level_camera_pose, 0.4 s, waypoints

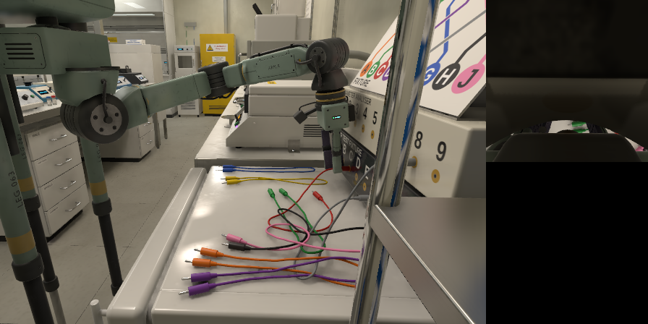R 221 237 660, 17 99 -1, -4 0 -100, 20. Base. Camera 309, 0 33 94, 100 0 0
R555559415517599499496500400020 B500500500

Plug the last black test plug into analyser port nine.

R550555414517599499494500400020
